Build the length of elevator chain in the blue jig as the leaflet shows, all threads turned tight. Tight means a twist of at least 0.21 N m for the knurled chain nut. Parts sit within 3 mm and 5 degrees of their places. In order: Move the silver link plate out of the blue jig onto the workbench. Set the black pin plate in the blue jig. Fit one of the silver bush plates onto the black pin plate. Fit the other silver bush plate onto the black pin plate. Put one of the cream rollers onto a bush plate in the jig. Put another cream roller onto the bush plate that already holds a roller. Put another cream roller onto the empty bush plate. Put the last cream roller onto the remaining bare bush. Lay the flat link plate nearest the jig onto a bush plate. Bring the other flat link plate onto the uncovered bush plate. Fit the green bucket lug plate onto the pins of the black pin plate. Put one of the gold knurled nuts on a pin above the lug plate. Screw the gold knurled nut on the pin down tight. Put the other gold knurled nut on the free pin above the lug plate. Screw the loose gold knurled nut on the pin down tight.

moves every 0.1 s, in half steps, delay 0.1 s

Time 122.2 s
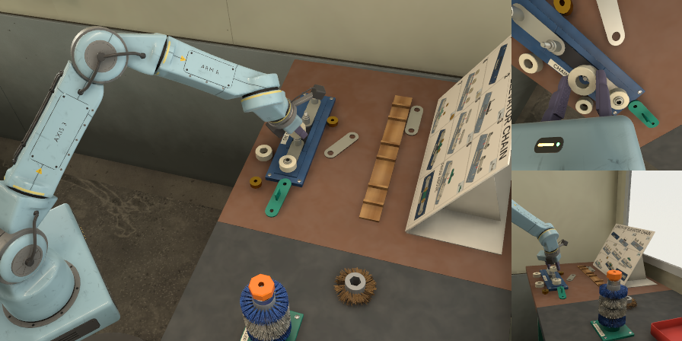C548 R502747493540588524551500414038e410663473

R500512500
R500512500
R500512498
R500510498
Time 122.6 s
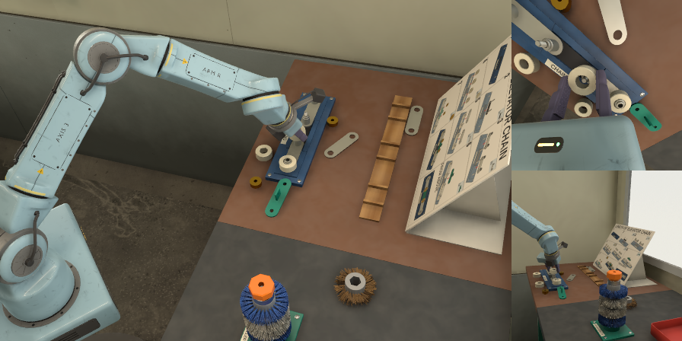C548 R502750493540589524551500414038e411664473

R500510500
R500510502
R500512500
R500512500
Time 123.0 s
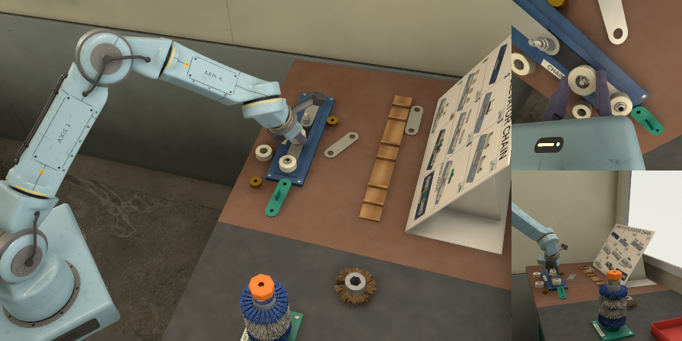C548 R502752493540589524551500414038e412665474

R500512500
R500512500
R500510500
R500510500
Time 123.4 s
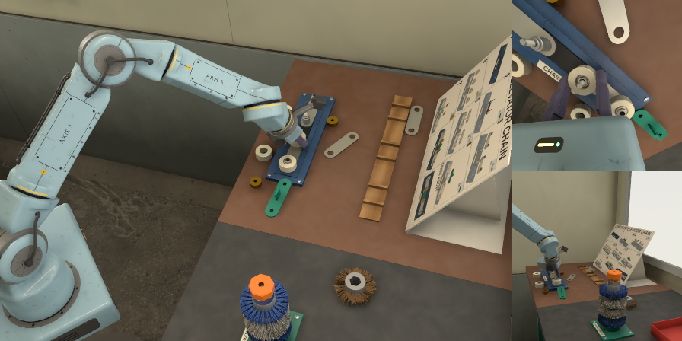C548 R502755493540589524551500414038e413666474

R500512500
hold
hold
R500504500500500500511
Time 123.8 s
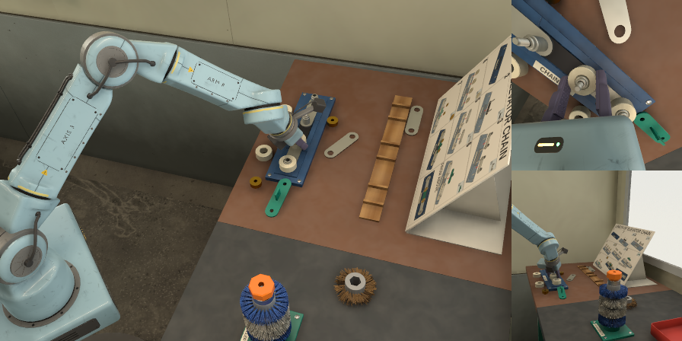C548 R502757493540589524551501414038e413667474

hold
R500502500
hold
hold
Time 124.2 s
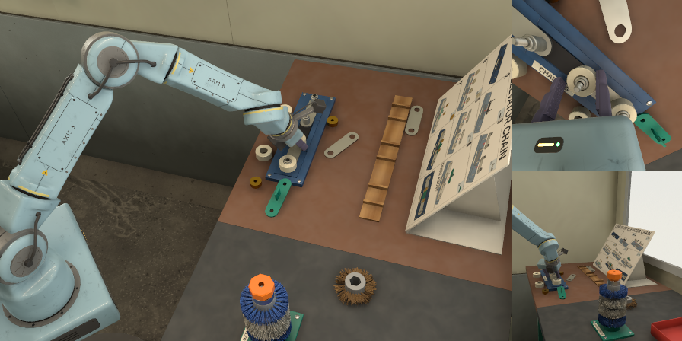C548 R502757493540589524551501414049e413667474

R500494498
R502486498
R500470498
R496454498500502500500
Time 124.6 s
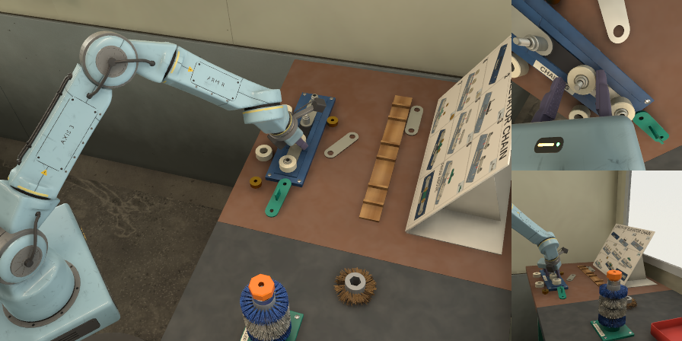C548 R502755493540589524551500414049e412665473

R476446495500512500500
R457450491500522500500
R443464490500530498500
R441484488500532498500
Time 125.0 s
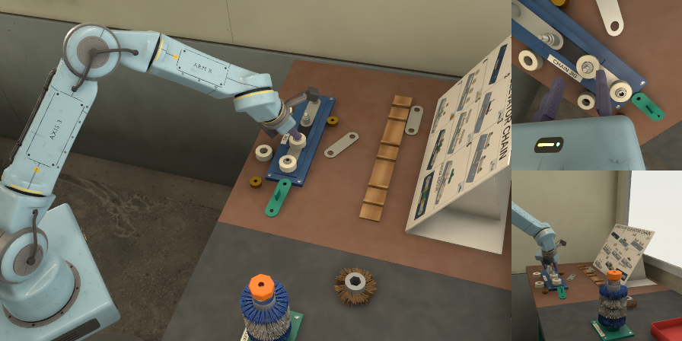C548 R497745492542589521544500410049e405660474

R437498489500532498500
R437506487500532500500
R443524488500530500500
R449546490498528500500
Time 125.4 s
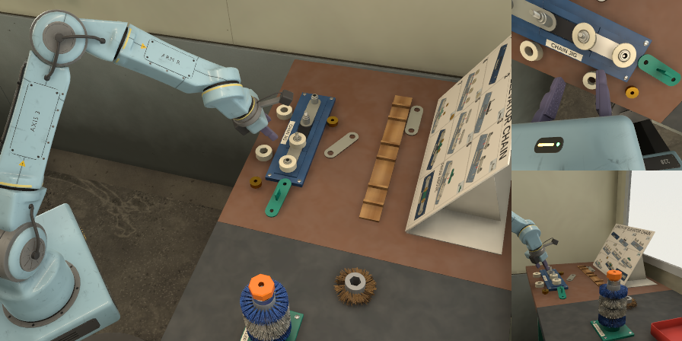C548 R484743489546588510521501402049e390656479

R467552492498518500500
R484548496500508500500
R498530498
hold
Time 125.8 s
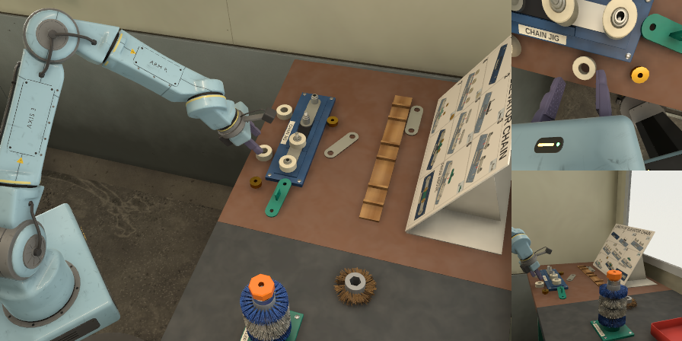C548 R476753487548588504507500400049e386659485

hold
R500500500
R500502500
R506512501
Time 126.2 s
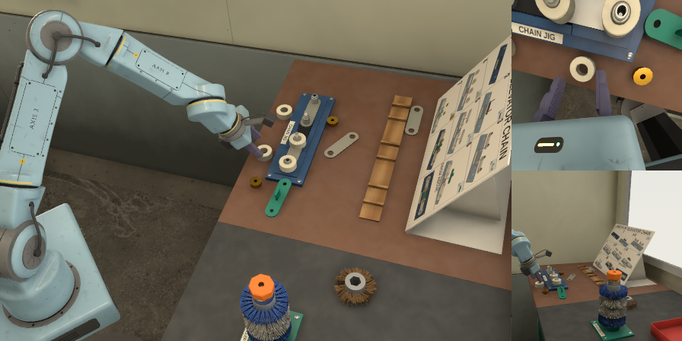C548 R476755487548588504507500400049e387660485

R512526503
R514532504
R511528505
R508516501
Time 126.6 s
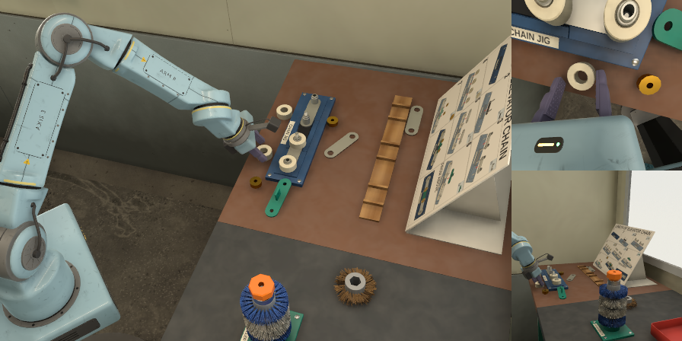C548 R479760488548588503507500400049e390663485

hold
R500500500
hold
R500500500500500500460
R500500500500500500460
